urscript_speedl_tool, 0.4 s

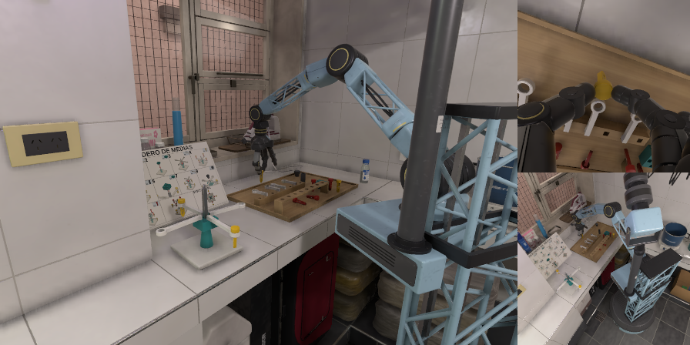R 16 389 1441, 3 100 7, 43 -7 90, 18, tips 0 -22 175, 30 109 168, 0 19 177, -30 109 170. Base. Camera 503, 0 27 96, 100 -1 0

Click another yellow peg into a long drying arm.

speedl(in_tool([0.002, 0.006, -0.081, 0.00, 0.00, 0.00]), a=5)
rq_move(249)
set_thumb([0.000, 0.000, 0.000])
set_index([0.000, -0.014, 0.010])
set_middle([0.000, 0.000, 0.000])
set_ring([0.000, -0.012, 0.008])
set_base([0.000, 0.000, 0.000])
